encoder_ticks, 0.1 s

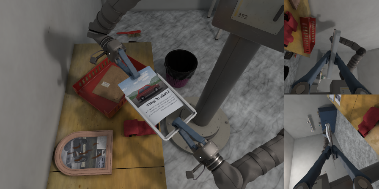R joints 108 10 141 99 33 139 46, 479 -297 271, 26 93 -27, -8 -26 -96, 1. L joints 50 15 -60 50 -59 94 -42, 546 -68 230, -28 -95 11, 4 11 99, 1. Camera 889 -7 901, -47 -29 -83, -55 84 1
3279,2166,3657,3170,2425,3635,2571,1,2613,2214,1366,2619,1372,3117,1568,1

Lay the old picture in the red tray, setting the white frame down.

3329,2250,3637,3134,2335,3633,2593,0,2613,2212,1365,2614,1372,3124,1563,0
